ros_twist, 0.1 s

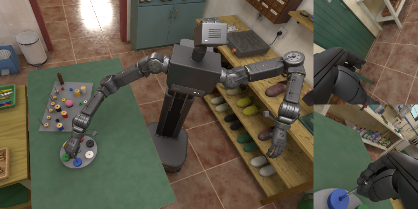R 562 -516 112, 15 -4 -99, 96 -23 16, 0, tips 13 34 104, 20 47 105, 6 47 105, -8 34 54, -18 33 49. L 393 410 333, 0 0 -100, -100 0 0, 81, tips 13 10 103, 18 -89 104, 3 -90 105, -11 -90 102, -24 -88 86. Base. Camera 920 -145 1156, -61 -1 -79, -18 98 12

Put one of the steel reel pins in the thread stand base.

right_twist: {linear: {x: -0.011, y: 0.006, z: 0.008}, angular: {x: 0.00, y: 0.00, z: 0.00}}
right_gripper: {position: 0.011}
right_thumb: {thumb_x: 0.000, thumb_y: -0.022, thumb_z: 0.000}
right_index: {index_x: 0.000, index_y: 0.013, index_z: 0.000}
right_middle: {middle_x: 0.000, middle_y: 0.012, middle_z: 0.000}
right_ring: {ring_x: 0.000, ring_y: -0.001, ring_z: 0.010}
right_little: {little_x: -0.002, little_y: 0.000, little_z: 0.012}
left_twist: {linear: {x: 0.000, y: 0.000, z: 0.000}, angular: {x: 0.00, y: 0.00, z: 0.00}}
left_gripper: {position: 0.081}
left_thumb: {thumb_x: 0.000, thumb_y: 0.000, thumb_z: 0.000}
left_index: {index_x: 0.000, index_y: 0.000, index_z: 0.000}
left_middle: {middle_x: 0.000, middle_y: 0.000, middle_z: 0.000}
left_ring: {ring_x: 0.000, ring_y: 0.000, ring_z: 0.000}
left_little: {little_x: 0.000, little_y: 0.000, little_z: 0.000}
cmd_vel: {linear: {x: 0.000, y: 0.000}, angular: {z: 0.00}}
